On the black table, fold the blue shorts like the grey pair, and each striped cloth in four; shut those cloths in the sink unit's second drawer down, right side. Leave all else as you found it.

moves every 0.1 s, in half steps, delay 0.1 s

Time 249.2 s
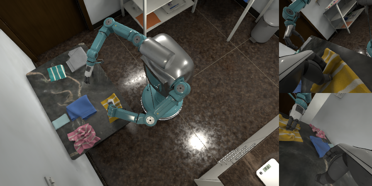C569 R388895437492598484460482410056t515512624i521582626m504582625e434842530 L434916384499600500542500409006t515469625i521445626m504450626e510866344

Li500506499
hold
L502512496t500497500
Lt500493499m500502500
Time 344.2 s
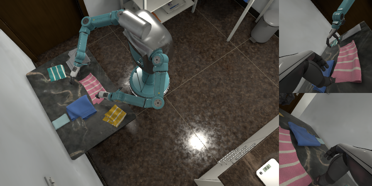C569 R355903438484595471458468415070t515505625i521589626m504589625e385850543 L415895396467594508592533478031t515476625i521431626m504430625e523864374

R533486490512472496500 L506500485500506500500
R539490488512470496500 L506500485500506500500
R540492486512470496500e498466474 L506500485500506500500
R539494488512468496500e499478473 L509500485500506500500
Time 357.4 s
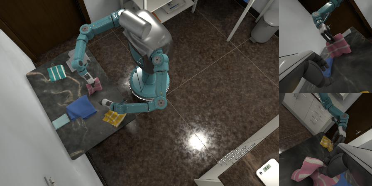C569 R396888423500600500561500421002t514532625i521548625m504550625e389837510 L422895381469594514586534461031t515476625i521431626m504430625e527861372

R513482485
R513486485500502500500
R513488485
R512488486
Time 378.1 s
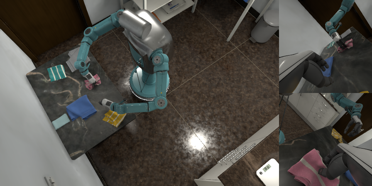C569 R390916437499600499561500421005t514529624i521548625m504549625e390860523 L422894381469594514586534461031t515476625i521431626m504430625e527861372

R500510503
hold
hold
hold
hold
hold
R500512503
hold
hold
R500510503
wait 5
R500498503
R500492503
R500484503
R501476502
R501470502
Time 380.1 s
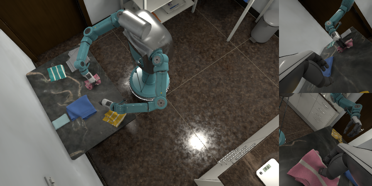C569 R390914437500600500561500421004t514530624i521548625m504549625e390859523 L422895381469594514586534461031t515476625i521431626m504430625e527861372

R500468500502502499500
R501464502
R501462502m500496498
R502460499500502500500
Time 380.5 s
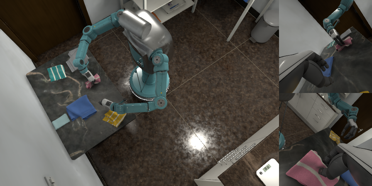C569 R391907438500600500561500420004t514530624i521548625m504549625e389856524 L422895381469594514586534461031t515476625i521431626m504430625e527861372

R504460499
R503462500500502500500
R503466500500502500500
R503470500
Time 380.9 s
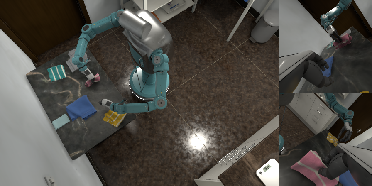C569 R391898438500600500560500420004t514530624i521548625m504549625e387853525 L422895381469594514586534461031t515476625i521431626m504430625e527861372

R503474500500502500500
R502476499e495482504
R500480500
R503488500
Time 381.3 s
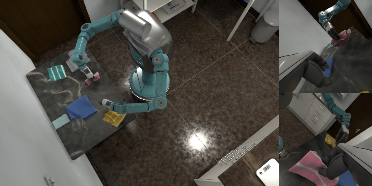C569 R392893438500600500558500419004t514530624i521548625m504549625e386850525 L422895381469594514586534461031t515476625i521431626m504430625e527861372

hold
R500500500
hold
hold
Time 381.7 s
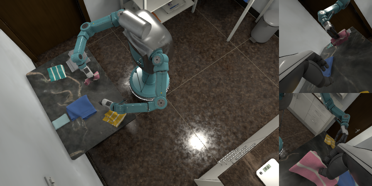C569 R392891438500600500558500419004t514530624i521548625m504549625e386849525 L422895381469594514586534461031t515476625i521431626m504430625e527861372

hold
hold
hold
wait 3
R500496500500502500500 L506498501501494504500t500505500i500495500m500495500
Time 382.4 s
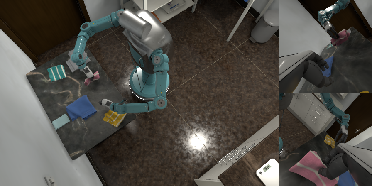C569 R392891438500600500558500419004t514530624i521548625m504549625e386849525 L422895381469594514586534461031t515476625i521431626m504430625e527861372

R500494500 L513496500500488510500
R501490502 L517494499500484513500
R501490502 L517494499499482516500
R501490502 L518494501501480517500
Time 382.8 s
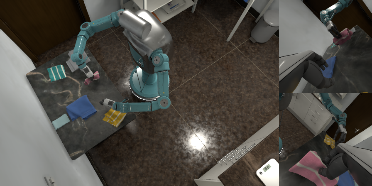C569 R392889438500600500558500418004t514530624i521548625m504549625e386848525 L424893381461591511586540469040t515481625i521426626m504426625e533861372

R501490502 L521494501500480520500
R501488502500502500500 L524492502500478520500
R501486502 L526492500500476523500
R502486503 L525490506500474523500
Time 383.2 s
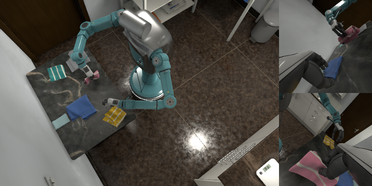C569 R393887438500600500557500418004t514530624i521548625m504549625e386847526 L429892380447585503583553483040t515481625i521426626m504425625e544859373

R502486503 L525490506501474524500
R501484502500502500500 L525490503500474526500
R503484500 L527492502500472526500
R503486500 L527494499498470524500
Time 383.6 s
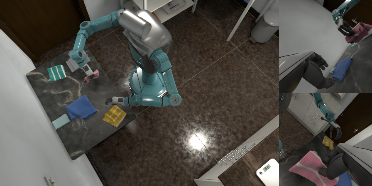C569 R393884439500600500556500417004t514530624i521548625m504549625e385846526 L433889381432573492574568498040t515481625i521426626m504425625e555869382

R501486502 L526494498500472523500
R501486502500502500500 L524494499499474521500
R501488502 L521494501499476518500
R501490502 L518496501501480517500
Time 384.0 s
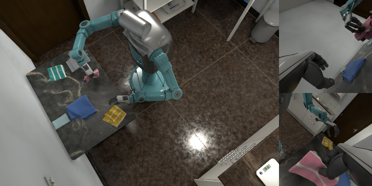C569 R393881439500600500556500417004t514530624i521548625m504549625e385845527 L439887381424561477560579512040t515481625i521426626m504425625e560889403

R501490502 L516496501499482516500
R501492502 L514496502498484514500
R501492502 L511496501500486513500
L508498501499490508500
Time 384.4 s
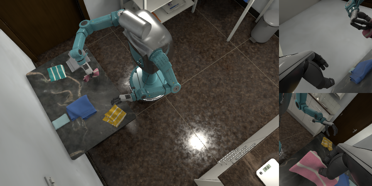C569 R394879439500600500556500417004t514530624i521548625m504549625e385844527 L442885381421552467549585519040t515481625i521426626m504425625e559898420

L503498500500496503500
hold
hold
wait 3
L500500503
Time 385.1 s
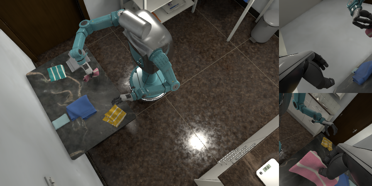C569 R394878439500600500556500417004t514530624i521548625m504549625e385843527 L443885380421550465546586520040t515481625i521426626m504425625e557900426

hold
hold
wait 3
R500500500500502500500
B501501503
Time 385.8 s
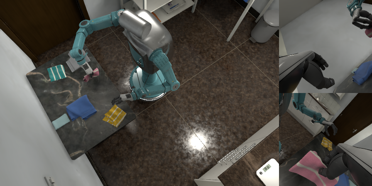C569 R394878439500600500555500417004t514530624i521548625m504549625e385843527 L443885381421550465546586520040t515481625i521426626m504425625e557900426

B502504512
B505509523
B507514534
B509518544
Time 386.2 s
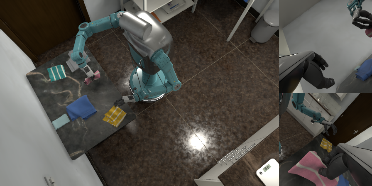C569 R397878431500600500559500419004t514530624i521548625m504549625e384843520 L449885375423550461545586522040t515481625i521426626m504425625e561900425

B510521553
B511524561
B513526567
B514528572
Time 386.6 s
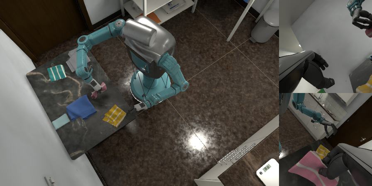C569 R414879401500600500572500431004t514530624i521548625m504549625e386843489 L475885355431550448541586530040t515481625i521426626m504425625e575900424

B514529575
B514530576
B513530575
B513529572
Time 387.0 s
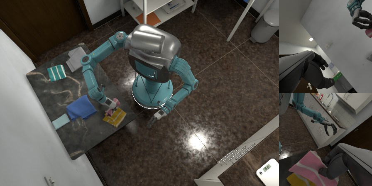C569 R445879366500600500586500449004t514530624i521548625m504549625e396843446 L515885336445551434533586539040t515481625i521426626m504425625e595900426

B513527568
Rt501511497 B512524563
B510522556
R500498503499500498500 B509518547
